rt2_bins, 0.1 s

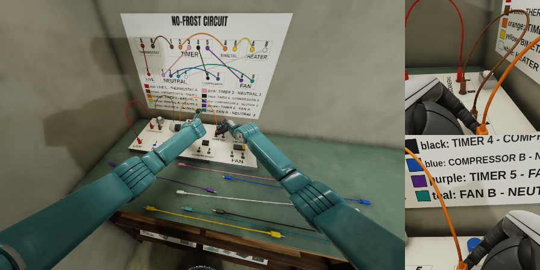R 697 -21 63, 24 67 -70, 94 -34 0, 1, tips 14 35 126, 16 57 127, 7 45 64. L 709 181 61, 71 1 -70, 0 -100 -2, 0, tips 16 -36 125, 16 -59 126, 7 -45 64. Base. Camera 146 8 525, 74 7 -66, 10 -100 0

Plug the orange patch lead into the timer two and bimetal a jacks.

0 128 128 128 128 128 128 255 127 129 127 128 127 127 128 127 128 128 128 128 128 128 128 255 128 127 127 128 129 128 128 128 128 128 128 128
